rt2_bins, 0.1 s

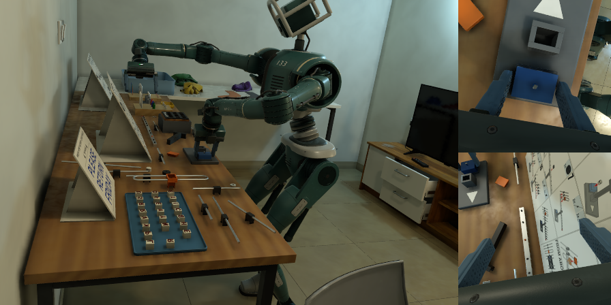R 606 -243 214, -2 64 -77, 100 3 1, 110. L 396 77 38, 1 -35 -94, -100 0 -1, 59. Base. Camera 797 1496 509, -32 -90 -30, -95 30 11

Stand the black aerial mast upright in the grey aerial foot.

0 126 128 127 126 129 123 0 128 128 132 128 128 128 107 128 128 128
